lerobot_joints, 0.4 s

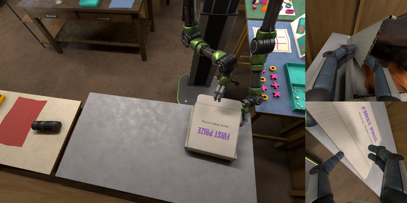R joints -34 7 105 11 -102 63, 515 30 1012, 61 -8 -79, 67 -49 56, 58, tips 0 -39 145, 12 37 147, -12 37 146. L joints 11 14 32 111 -77 -40, 624 162 891, 96 -26 -1, -26 -95 15, 0, tips 0 7 145, 12 -8 145, -12 -11 146. Torso joints 757. Base. Camera 1068 -212 1943, -45 -15 -88, -15 98 -9
{"right_j1.pos": -34.1, "right_j2.pos": 7.3, "right_j3.pos": 105.4, "right_j4.pos": 11.2, "right_j5.pos": -102.2, "right_j6.pos": 63.1, "right_grip.pos": 46, "right_thumb_x.pos": 0.0, "right_thumb_y.pos": -38.8, "right_thumb_z.pos": 145.1, "right_index_x.pos": 11.5, "right_index_y.pos": 36.7, "right_index_z.pos": 146.5, "right_middle_x.pos": -11.5, "right_middle_y.pos": 36.6, "right_middle_z.pos": 146.5, "left_j1.pos": 11.0, "left_j2.pos": 14.4, "left_j3.pos": 32.1, "left_j4.pos": 110.8, "left_j5.pos": -76.6, "left_j6.pos": -40.0, "left_grip.pos": 0, "left_thumb_x.pos": 0.0, "left_thumb_y.pos": 6.9, "left_thumb_z.pos": 144.8, "left_index_x.pos": 11.5, "left_index_y.pos": -8.3, "left_index_z.pos": 145.3, "left_middle_x.pos": -11.5, "left_middle_y.pos": -10.9, "left_middle_z.pos": 146.0, "t1.pos": 757.2, "forward.pos": 0.0, "left.pos": 0.0, "turn_left.pos": 0.0}

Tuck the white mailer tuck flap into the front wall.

{"right_j1.pos": -34.3, "right_j2.pos": 7.7, "right_j3.pos": 105.5, "right_j4.pos": 11.0, "right_j5.pos": -102.7, "right_j6.pos": 63.2, "right_grip.pos": 44, "right_thumb_x.pos": 0.0, "right_thumb_y.pos": -36.3, "right_thumb_z.pos": 145.2, "right_index_x.pos": 11.5, "right_index_y.pos": 37.0, "right_index_z.pos": 146.5, "right_middle_x.pos": -11.5, "right_middle_y.pos": 37.4, "right_middle_z.pos": 146.5, "left_j1.pos": 11.1, "left_j2.pos": 14.4, "left_j3.pos": 31.9, "left_j4.pos": 110.8, "left_j5.pos": -76.8, "left_j6.pos": -39.9, "left_grip.pos": 0, "left_thumb_x.pos": 0.0, "left_thumb_y.pos": -0.4, "left_thumb_z.pos": 141.9, "left_index_x.pos": 11.5, "left_index_y.pos": -7.2, "left_index_z.pos": 144.8, "left_middle_x.pos": -11.5, "left_middle_y.pos": 2.9, "left_middle_z.pos": 139.5, "t1.pos": 757.1, "forward.pos": 0.1, "left.pos": 0.0, "turn_left.pos": 0.0}
